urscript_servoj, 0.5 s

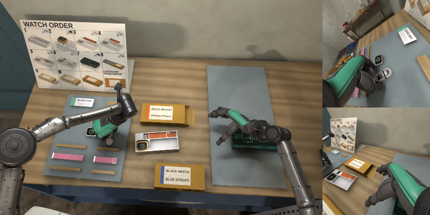R joints 73 83 -60 96 126 -54 1, 533 -318 108, -14 62 -77, 98 20 -1, 95, tips 15 -8 124, 21 101 125, 4 102 125, -12 102 122, -28 99 105. L joints 119 10 -118 76 103 -107 165, 528 99 35, -1 1 -100, 28 -96 -1, 23, tips 15 -20 124, 15 -73 126, 6 -43 75, -10 -40 66, -21 -39 60. Torso joints 171. Base. Camera 186 -154 907, 47 4 -88, 6 -100 -2
servoj([1.2790, 1.4537, -1.0458, 1.6726, 2.1905, -0.9502, 0.0235]) # right
rq_move(3) # right
set_thumb([0.015, -0.008, 0.124]) # right
set_index([0.021, 0.101, 0.125]) # right
set_middle([0.004, 0.102, 0.125]) # right
set_ring([-0.012, 0.102, 0.122]) # right
set_little([-0.028, 0.099, 0.105]) # right
servoj([2.0711, 0.1668, -2.0657, 1.3246, 1.8030, -1.8666, 2.8801]) # left
rq_move(193) # left
set_thumb([0.015, -0.020, 0.124]) # left
set_index([0.015, -0.073, 0.126]) # left
set_middle([0.006, -0.043, 0.075]) # left
set_ring([-0.010, -0.040, 0.066]) # left
set_little([-0.021, -0.039, 0.060]) # left
set_torso([0.171])
set_base([0.000, 0.000, 0.0000])

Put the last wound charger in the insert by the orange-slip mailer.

servoj([1.2796, 1.4520, -1.0457, 1.6710, 2.1895, -0.9511, 0.0240]) # right
rq_move(4) # right
set_middle([0.004, 0.103, 0.125]) # right
set_ring([-0.012, 0.103, 0.122]) # right
set_little([-0.028, 0.101, 0.104]) # right
servoj([2.0452, 0.1621, -2.0741, 1.3177, 1.7850, -1.8467, 2.8845]) # left
rq_move(197) # left
set_thumb([0.015, -0.022, 0.124]) # left
set_index([0.015, -0.071, 0.126]) # left
set_middle([0.006, -0.044, 0.074]) # left
set_ring([-0.010, -0.040, 0.067]) # left
set_base([0.000, 0.000, -0.0002])
